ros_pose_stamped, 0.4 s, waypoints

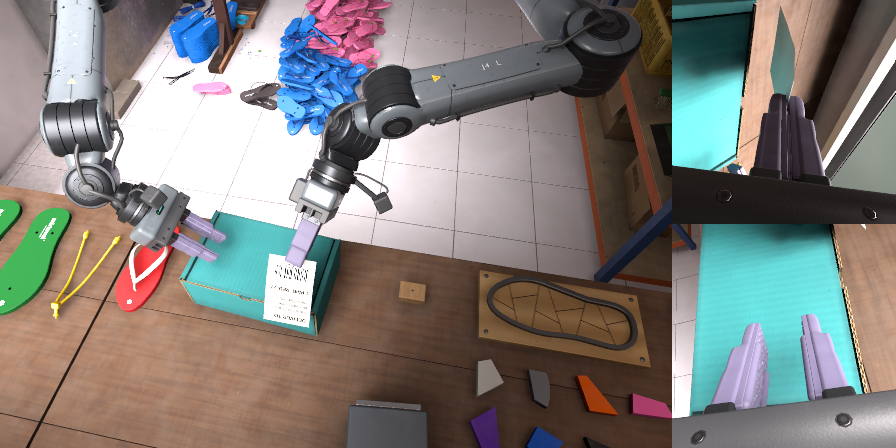R 628 -36 145, -10 76 -65, 99 10 -3, 28. L 626 122 195, 75 -18 -64, 66 8 75, 0. Base. Camera 940 298 804, -53 -19 -83, -33 94 0
right_pose: {position: {x: 0.6278, y: -0.0362, z: 0.1450}, orientation: {x: -0.614, y: -0.668, z: -0.271, w: 0.322}}
right_gripper: {position: 0.0282}
left_pose: {position: {x: 0.6263, y: 0.1217, z: 0.1946}, orientation: {x: 0.641, y: 0.640, z: 0.223, w: 0.360}}
left_gripper: {position: 0.0002}
base: {forward: 0.0000, left: 0.0000, turn_left: 0.000}

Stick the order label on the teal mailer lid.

right_pose: {position: {x: 0.6275, y: -0.0358, z: 0.1448}, orientation: {x: -0.615, y: -0.667, z: -0.270, w: 0.323}}
left_pose: {position: {x: 0.5768, y: 0.0405, z: 0.1940}, orientation: {x: 0.657, y: 0.616, z: 0.225, w: 0.372}}
left_gripper: {position: 0.0000}
base: {forward: 0.0002, left: 0.0001, turn_left: 0.000}
